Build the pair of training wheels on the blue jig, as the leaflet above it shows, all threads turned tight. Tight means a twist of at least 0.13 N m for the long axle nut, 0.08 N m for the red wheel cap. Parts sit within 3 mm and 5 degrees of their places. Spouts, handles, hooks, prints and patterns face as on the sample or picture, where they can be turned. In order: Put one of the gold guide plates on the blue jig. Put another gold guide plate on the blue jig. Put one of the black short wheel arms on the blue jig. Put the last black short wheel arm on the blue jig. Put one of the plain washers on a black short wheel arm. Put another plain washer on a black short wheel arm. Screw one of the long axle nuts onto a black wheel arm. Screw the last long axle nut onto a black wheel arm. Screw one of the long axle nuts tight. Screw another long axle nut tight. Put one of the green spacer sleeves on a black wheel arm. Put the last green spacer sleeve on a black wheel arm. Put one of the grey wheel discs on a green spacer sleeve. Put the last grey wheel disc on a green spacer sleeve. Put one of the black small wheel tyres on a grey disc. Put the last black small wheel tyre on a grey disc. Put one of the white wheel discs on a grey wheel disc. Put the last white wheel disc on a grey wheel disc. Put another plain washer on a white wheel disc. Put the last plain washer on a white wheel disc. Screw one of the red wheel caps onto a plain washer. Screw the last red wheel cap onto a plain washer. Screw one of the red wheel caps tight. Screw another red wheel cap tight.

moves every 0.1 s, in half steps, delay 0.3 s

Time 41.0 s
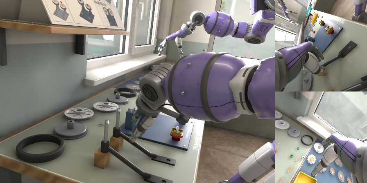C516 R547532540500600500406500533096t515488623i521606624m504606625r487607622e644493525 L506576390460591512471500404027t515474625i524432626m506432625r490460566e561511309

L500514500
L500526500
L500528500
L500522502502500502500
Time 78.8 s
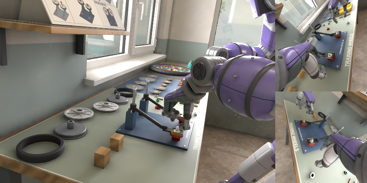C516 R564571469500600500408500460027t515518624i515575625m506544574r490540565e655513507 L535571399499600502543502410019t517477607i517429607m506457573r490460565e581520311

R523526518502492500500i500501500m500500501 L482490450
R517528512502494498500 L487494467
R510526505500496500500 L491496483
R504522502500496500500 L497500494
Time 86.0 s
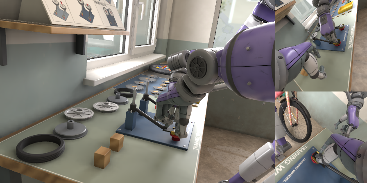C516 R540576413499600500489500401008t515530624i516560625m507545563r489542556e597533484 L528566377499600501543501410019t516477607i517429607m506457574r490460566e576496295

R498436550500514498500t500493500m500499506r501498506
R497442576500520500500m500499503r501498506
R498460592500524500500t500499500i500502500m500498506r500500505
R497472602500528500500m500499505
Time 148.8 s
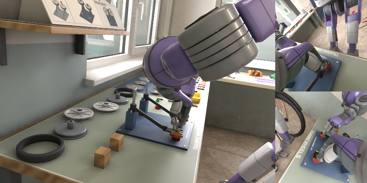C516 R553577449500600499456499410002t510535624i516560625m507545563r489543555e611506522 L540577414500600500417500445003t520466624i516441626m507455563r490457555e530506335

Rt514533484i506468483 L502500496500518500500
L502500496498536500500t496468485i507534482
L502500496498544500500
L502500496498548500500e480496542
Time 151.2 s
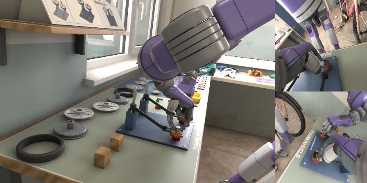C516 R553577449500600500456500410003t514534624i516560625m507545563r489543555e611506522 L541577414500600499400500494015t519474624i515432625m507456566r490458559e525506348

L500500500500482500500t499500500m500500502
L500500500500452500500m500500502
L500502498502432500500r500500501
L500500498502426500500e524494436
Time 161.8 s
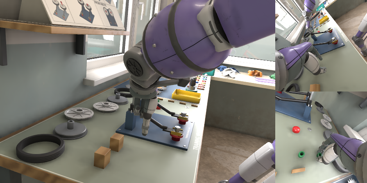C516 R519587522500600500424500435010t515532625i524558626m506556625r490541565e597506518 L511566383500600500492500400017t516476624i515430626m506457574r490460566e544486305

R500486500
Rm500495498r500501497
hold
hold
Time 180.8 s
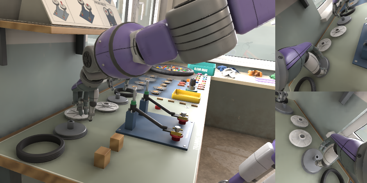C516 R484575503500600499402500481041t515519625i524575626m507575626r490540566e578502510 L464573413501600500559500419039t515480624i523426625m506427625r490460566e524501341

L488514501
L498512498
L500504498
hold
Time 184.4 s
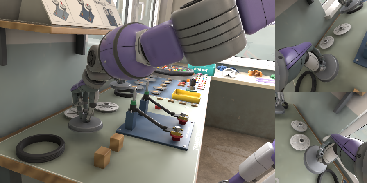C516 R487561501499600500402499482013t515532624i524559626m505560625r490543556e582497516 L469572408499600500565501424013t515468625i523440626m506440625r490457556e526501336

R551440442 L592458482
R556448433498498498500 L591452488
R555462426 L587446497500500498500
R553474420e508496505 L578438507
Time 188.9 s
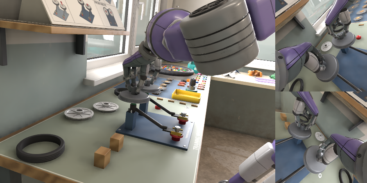C516 R515553462499600500402499481013t515532624i524559626m507560625r490543556e593500520 L503553427500600502565502424013t515468624i525440626m506440626r490457556e530504333

hold
hold
R500502502t502514496i498492497m499493497 Lt501486496i498507498m500507497
R500502502500502500500t501504499i500498499m500498499 Lt500496499i499502499m500502499
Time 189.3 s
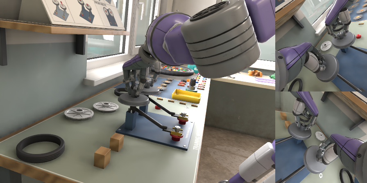C516 R515555462499600501402499481013t515532624i524559626m507560625r490543556e594501520 L503555427499600503565502424013t515468624i525440626m506440626r490456556e530504333

Rt500499500i500501500m500501500 Lt500501500i500499500m500499500
R500500500t499499500i500501500m500502500 L500498500t500501500i500499500m500499500
R500486500t499498500i500502500m500502500e495488506 L500484500t500501500i500498500m500498500
R500472502t500498500i500502500m500502500 L496466496t500502500i500498500m500498500
R494462520500506500500t500494500i500508500m500506500r500499502 L482452480500496500500t500506500i500493500m500493500r500501502
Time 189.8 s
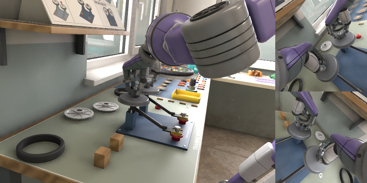C516 R515555462499600500402499482015t515530625i524560626m507561626r490543556e594501520 L503555427499600503565502424015t515469625i525439626m506439626r490456556e530504333

R488464541500516500500t500490500i499512500m500511500r500499505 L465450461498490500500t500511500i500489500m500489500r500502506e492460473
R481472563500524500500t500486500i500515500m500515500r500497506 L445470445498486500500t500514500i499485500m500485500r500503507e499460464
R477482578500530500500t500484500i500516500m500516500r500498506 L427492434500484500500t500516500i499484500m500484500r500502506
R477494580500534500500t500490500r500499505 L420512431500482500500t500510500r500501504
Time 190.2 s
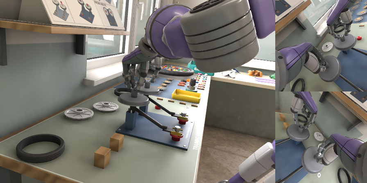C516 R515549465499600501401499485026t515526625i524566626m507566626r490542557e594497522 L500547424499600502567502426025t515474625i525434626m506434626r490457557e529499329

R477502578502536500500r500500504 L419524433500480500500r500500503
R478510570500536500500 L421536439498478500500
R478516564500534500500 L420542445498476500500
R478518564500534500500 L418546447500476500500
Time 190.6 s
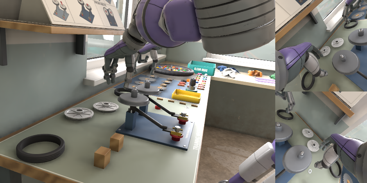C516 R510546481499600501400499509059t515510625i524584626m507584626r490540564e596494524 L485546410499600502576502435059t515490625i524417626m506416626r490460564e531495322

R479520562500536500500 L420552449500478500500
R481522561502536500500e485506493 L422556453498480500500
R481526559502534500500e483506490 L423560457498480502500e487516533
R481528559500534500500 L425564461500480502500e484516541
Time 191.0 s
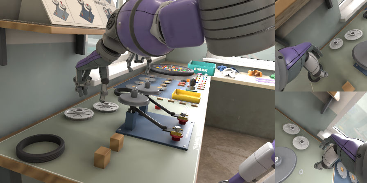C516 R505549496499600500406499534060t515509625i524584626m507584626r490540566e595496523 L468555398500600501586501449060t515490625i524416626m506416626r490460566e531497324

R481530559500536500500 L429564464500482502500
R481532555500534500500 L442558473498488500500
R481534557500534500500 L454552480500492500500
R481540559500534500500 L471540489500496502500
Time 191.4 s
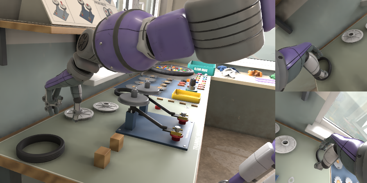C516 R501555508500600500418500558060t515509625i524584626m507584626r490540566e591498520 L451569388500600501592500462060t515490625i524416626m506416626r490460566e528500332

R481544561502536500500 L486530495
R481548561502534500500 L496514500
R479556560500532500500
R481556553500526502500
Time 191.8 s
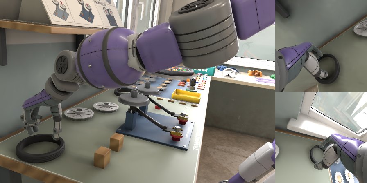C516 R497562519500600500433500575060t515509625i524584626m507584626r490540566e587501516 L443578384501600500594500467060t515490625i524416626m506416626r490460566e526503340

R485552539502520502500
R492540523
R497528508
R500514502 L500500500
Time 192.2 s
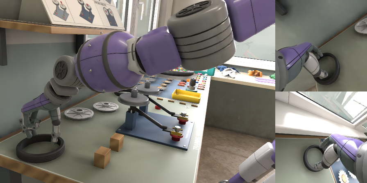C516 R493573532501600499453501588060t515509625i524584626m507584626r490540566e577504507 L443580384500600500594500467060t515490625i524416626m506416626r490460566e526504341

hold
hold
hold
hold
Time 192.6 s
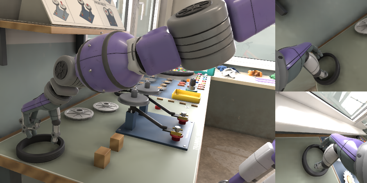C516 R492580535500600500457500590060t515509625i524584626m507584626r490540566e573505502 L443580384500600500594500467060t515490625i524416626m506416626r490460566e526504341

Lt500506500i500492498m500497499r500500501
Lt500521498i499477494m500485497r499498515
Lt498534492i498469490m499472493r497475542
Lt500536484i498465484m498464487r497439546
Lt500525485i498476486m498469485r498414519
Lt500512489r500435496
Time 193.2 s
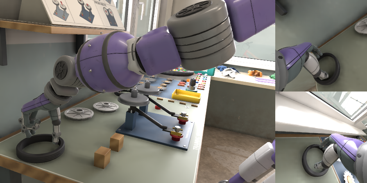C516 R491580535500600500457500590060t515509625i524584626m507584626r490540566e573505502 L443580384500600500594500467075t515498625i524406624m506411625r490460570e526504341

Lt501504495
Lt501502497r501491495
hold
Rt500495500i500507498m500503499r500500501
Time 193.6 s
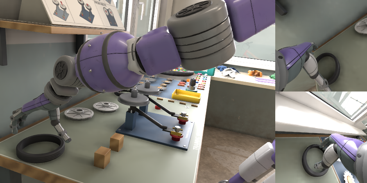C516 R491580535500600500457500590060t515509625i524584626m507584626r490540566e573505502 L443580384500600500594500467096t514535609i521371607m504371610r487378610e526504341

Rt500480498i499523494m499516497r499502515
Rt501465490i498532490m498528493r498525542
Rt500464484i497536483m498536487r497562546
Rt499475485m498530485r499587519
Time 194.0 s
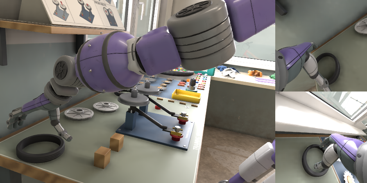C516 R491580535500600500457500590074t514502625i524594624m507590625r490540570e573505502 L443580384500600500594500467096t515536606i521370607m504369608r488370605e526504341

Rt500488491
hold
Rt501498497m500502499r500509495
R500504500t500503502i500498502m500498502r500498503 L500502500t500497503i500503503m500503503r500503503
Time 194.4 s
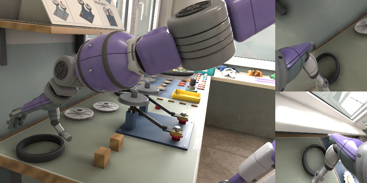C516 R491580535500600500457500590096t514466609i521629607m504628609r488622610e573505502 L443580384500600500594500467096t515536606i521370607m504369608r488370605e526504341

R498520500t500506505i500495505m500495505r500495504 L500518500t500495505i500505505m500505505r500505505
R496536498t500504504i500496504r500494505 L500536502m500505504r500505505
R496538498500502500500t500503503i500495504m500496504r500494505 L500540502t500497503i500505504m500506504r500506505
R498530500t500502502i500494505m500495504r500495504 L498532500t500498502i500505504m500506504r500507505
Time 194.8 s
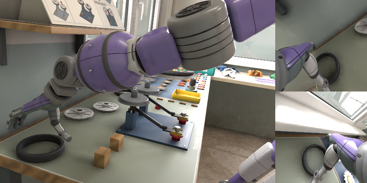C516 R491582535500600500456500590096t515467610i521627609m504628610r488627608e572506501 L443581384500600500594500467096t515534609i521373609m504372611r488372607e526504342

R500516500t500502502m500495504r500494504 L500518498t500497502i500505504m500505504r500507504
Rt500502501i500494504m500495504r500494504 L500506500t500497502i500505504m500504504r500506504
Rt500503501i500493504m500495503r500494504 Lt500497502i500505504m500505504r500505504
R500502500t500503502i500494504m500495504r500495503 Lt500497502i500505504m500505504r499505503
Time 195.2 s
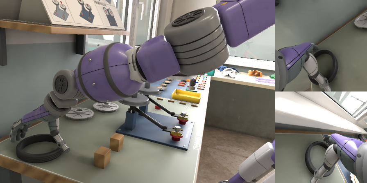C516 R491588535500600500457500590096t515471613i521621615m504622616r488620614e567507494 L443588384500600500594500467096t515530612i521379614m504379616r488380614e526507347

Rt500504502i500496503m500495503r500494503 Lt500497502i500506504m500506504r499506503
Rt500504503i500496503m500495503r500495503 Lt500496503i500507504m500506503r500506503
Rt500505502i501499500m500494503r500495503 Lt500495503i500508504m500506503
Rt500500501m500495503r499496502 Lt500497502i500502501m500506503r500504502
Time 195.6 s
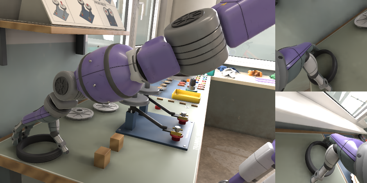C516 R491588535500600500457500590096t515474615i521615619m504616620r488614618e567507494 L442588384500600500594500467096t515526615i521384619m504384620r487386618e526507348

Rt500499499i500497501m500501500 Lt500501499m500502501r500504502
R500498500t499505502i499493503m500499500r500498501 Lt499494502i500507502r500504501
R500488500t499514505i500491504m500497500r501499501 L502490500t499487505i500511504m500503500
R500478500t500518506i500490504m500495501r501498500 L502478498t499482506i500512504m500505500r500503501
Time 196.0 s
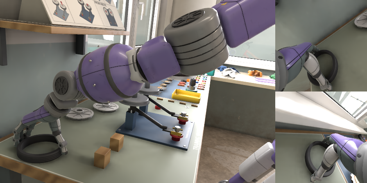C516 R491588535500600500457500590096t515476617i521613620m504612623r487608621e567507494 L442588384500600500594501467096t516524617i521387621m504389624r487392621e526507348

R502474500t500515505i500489504r501496501 L500472500r500505501
R502478500t499514504i499487505m500492502r501495501 L500476500t499486504i499514504m500507501r500502501
R500486500t498514504r501496501 L500486502t498487503r501503501
Ri499487504 Lt497488503
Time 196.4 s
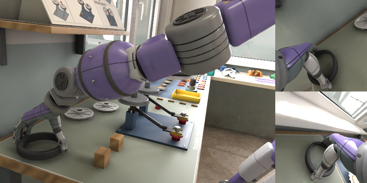C516 R491584535500600500457500590096t516481619i522612621m504612622r487609621e570506498 L443584384500600500594500467096t516520619i521388621m504389623r487392621e526506344

hold
hold
R500476500500496500500e512488523 L504478500
R500452496500490500500t497514503i498488504e528482545 L512456501t496489503r501504501
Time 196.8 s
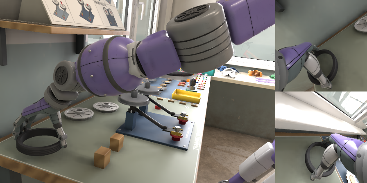C516 R491583535500600500457500590096t516480619i522611621m504612623r488609621e571506500 L443583384500600500594500467096t516520619i521388621m504388623r487391621e526505343

R506430482498484500500 L530436503500502500500
R513418467498478500500 L549430508500506498500
R516414453498472502500 L563428513500508498500e518468433
R521422440498468502500 L577436517500508498500e519468439
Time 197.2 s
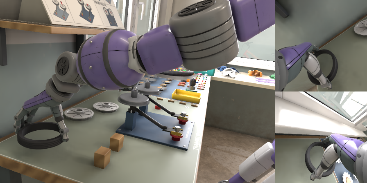C516 R491574533500600500451500587096t516481620i522612621m504612623r487609620e576503507 L446574385500600500594500466096t516520619i521388621m504388623r487392621e527502336

R524432428498466500500t496512503m501491502r502495501 L582444521500508498500
R527440422498464500500 L586450527500510498500
R527450416498464500500 L588456532500510498500
R525458418498466502500 L585460533500510498500
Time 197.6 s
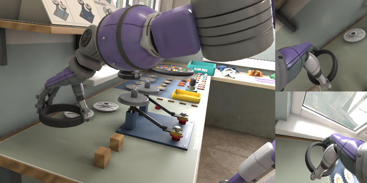C516 R495558523499600500435499576096t516482620i521612621m504612623r487609620e585500516 L459562387500600500592500462096t515520619i521388621m504388623r487392621e530498325

R525464416496464502500e519484516 L585462541500512498500t497490503i499515505m501508502
R528468412496464500500 L586464548500512498500
R528474412498464500500 L580468553500510498500
R528480406498464500500 L575472561500510498500
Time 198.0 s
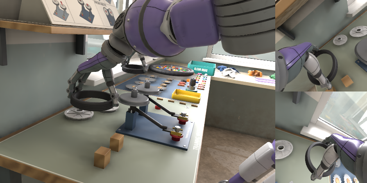C516 R502547502498600498416499553096t515481619i522612621m504612623r488609620e593496522 L480551396500600500589500454096t515520619i521388621m504389623r487392621e535494317

R528488404498466500500 L568478568500510498500e479518538
R529494402496468500500t498512503 L562484578500508498500e473524554
R528508404496470500500 L547500584500508498500e474534570
R526520410498474500500 L531516585500506498500t499489503m500507501e479538577
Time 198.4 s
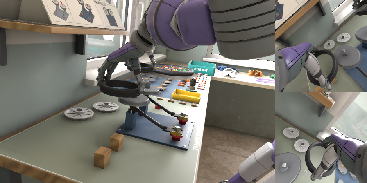C516 R508542482498600497404499530096t515481619i522612621m504612623r488609620e594496522 L496545409501600500585500447096t514521619i521389621m505389623r488392621e533497322

R520538431498480500500 L514536565500504498500e491534559
R514546455498486500500 L505546541e501528538
R508542479 L500542518e505520516
R503530494500498500500t498511503i498488504m501491502r502494502 L501530506
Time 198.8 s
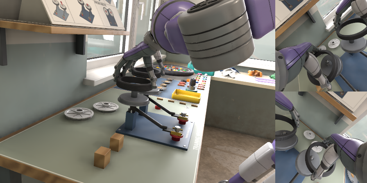C516 R514545465499600495401500512096t515481619i522612621m504612623r488609620e592499520 L503546425502600500583499444096t515521619i521389621m504389623r488392621e529502333

R500514500 L498514500
R500504500
hold
hold
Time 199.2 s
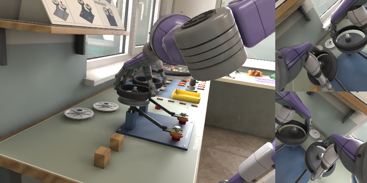C516 R515553461499600495400500507096t515481619i521612621m504612623r488609621e592504517 L503554428502600500583498444096t515521619i521389621m504389623r488392621e529507339

R500500500
L500502500
R500502498t498511502r501493502 L500506500
R498506496502500500500 L500508500502500500500
R498508496 L500512500
R500508498 L500514500
